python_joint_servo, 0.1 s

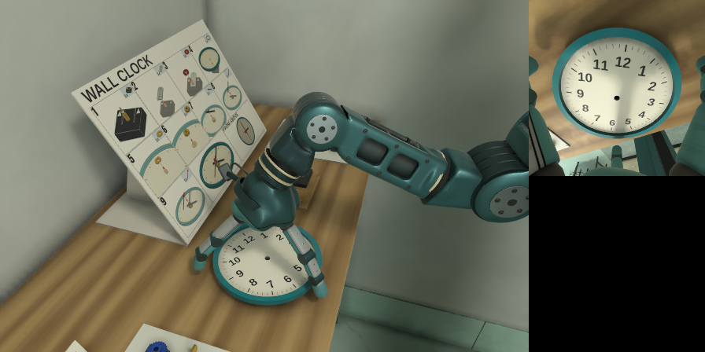R joints -71 25 92 12 -78 162, 220 473 882, 0 0 -100, 0 -100 0, 148, tips 0 -107 137, 94 54 138, -93 54 138. Torso joints 688. Base. Camera -207 576 1354, 79 -19 -58, -24 -97 -2
arm.servo_j([-1.237, 0.434, 1.598, 0.218, -1.366, 2.832])
arm.gripper.move(0.148)
arm.move_thumb(0.000, -0.107, 0.137)
arm.move_index(0.094, 0.054, 0.138)
arm.move_middle(-0.093, 0.054, 0.138)
torso.move(0.688)
base.move(0.000, 0.000, 0.000)

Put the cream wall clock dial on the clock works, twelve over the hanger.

arm.servo_j([-1.237, 0.426, 1.581, 0.220, -1.340, 2.826])
arm.move_index(0.093, 0.054, 0.139)
arm.move_middle(-0.093, 0.053, 0.139)
